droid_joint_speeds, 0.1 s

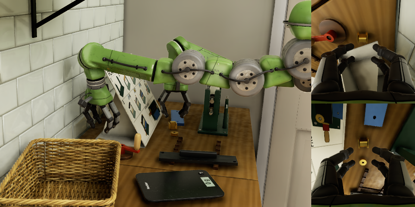R joints -33 48 30 33 124 141 -68, 589 128 976, 2 0 -100, -69 -72 -1, 44, tips 18 -30 147, 18 30 147, -18 30 147, -18 -30 147. L joints 29 66 19 14 149 128 -66, 649 447 983, 6 -26 -97, 99 12 3, 44, tips 18 30 147, 18 -29 146, -18 -30 146, -18 30 146. Torso joints 685. Base. Camera -362 1396 1442, 61 -74 -26, -76 -64 5

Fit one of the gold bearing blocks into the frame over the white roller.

[-0.01, 0.12, -0.17, -0.05, 0.08, -0.09, 0.09, 0.65, 0.000, 0.000, 0.000, 0.000, 0.000, 0.000, 0.000, 0.000, 0.000, 0.000, 0.000, 0.000, 0.00, 0.19, -0.32, 0.02, 0.10, -0.17, 0.08, 0.65, 0.000, 0.000, 0.000, 0.000, 0.000, 0.000, 0.000, 0.000, 0.000, 0.000, 0.000, 0.000, 0.000, 0.000, 0.000, 0.00]
